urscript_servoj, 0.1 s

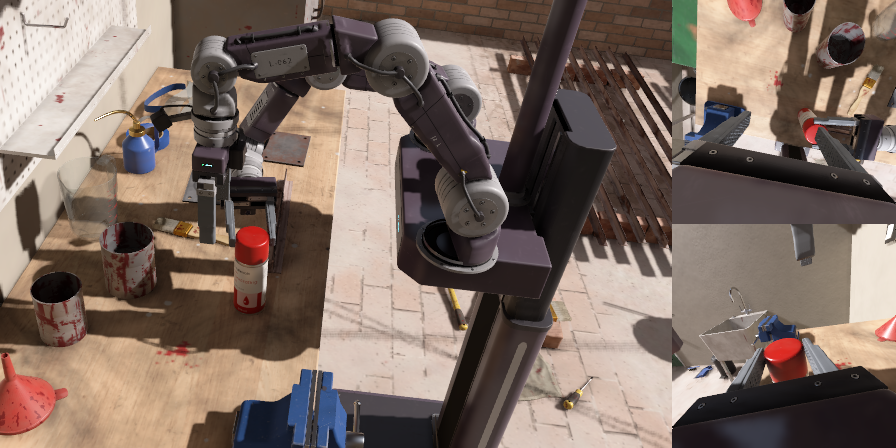R joints -10 71 80 82 83 -151, 431 138 1050, -22 96 -18, 97 23 0, 63. L joints 8 29 75 0 76 -8, 480 245 1179, 0 0 -100, 0 -100 0, 110. Torso joints 771. Camera 304 1121 1846, -2 -80 -60, -99 -6 11
servoj([-0.1718, 1.2398, 1.3882, 1.4342, 1.4447, -2.6290]) # right
rq_move(109) # right
servoj([0.1357, 0.5132, 1.3065, 0.0005, 1.3218, -0.1368]) # left
rq_move(0) # left
set_torso([0.771])

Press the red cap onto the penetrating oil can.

servoj([-0.1717, 1.2656, 1.3691, 1.4351, 1.4423, -2.6345]) # right
rq_move(130) # right
servoj([0.1361, 0.5175, 1.3007, 0.0006, 1.3242, -0.1372]) # left
